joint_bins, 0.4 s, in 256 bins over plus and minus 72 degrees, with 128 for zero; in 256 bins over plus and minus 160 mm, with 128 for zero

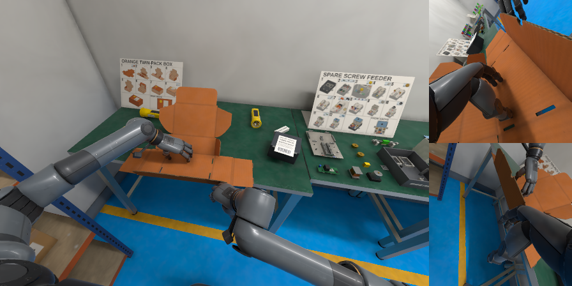R joints 20 36 -62 134 10 -77 28, 387 19 813, 11 -8 -99, 66 75 1, 75, tips 17 0 124, 28 92 125, 6 92 124, -17 93 121. L joints 27 62 -30 101 93 -60 -64, 577 245 820, 25 -1 -97, -10 99 -3, 70, tips 16 -3 123, 27 -89 124, 6 -89 125, -16 -90 121. Torso joints 594. Base. Head 9 43. Camera 129 12 1355, 72 12 -68, 16 -99 0

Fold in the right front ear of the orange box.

135 133 138 126 145 130 122 200 128 128 128 128 128 128 128 128 128 128 128 128 128 128 128 128 128 128 128 143 128 132 128 128 126 128 128 126 128 128 128 128 128 128 128 128 128 128
